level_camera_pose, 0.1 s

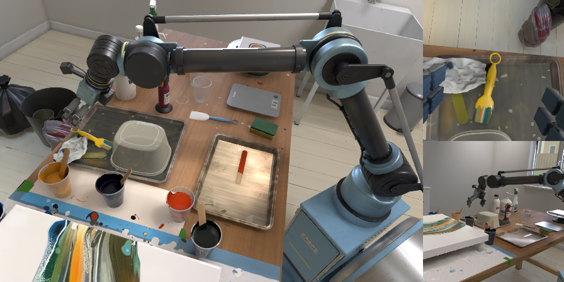R -318 590 658, -43 89 18, 39 0 92, 119. Camera 720, 8 71 70, 99 -11 0
R421647415457589518539500592119

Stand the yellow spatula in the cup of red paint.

R419651415464592516538499592079
